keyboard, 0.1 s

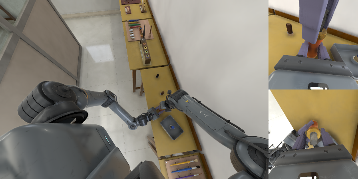R 235 727 127, 0 100 0, 100 0 3, 53. L 239 784 128, 85 21 48, 49 1 -87, 34. Base. Camera 822, 0 93 36, 100 0 0

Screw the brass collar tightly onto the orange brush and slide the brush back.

R> x14 L> x34
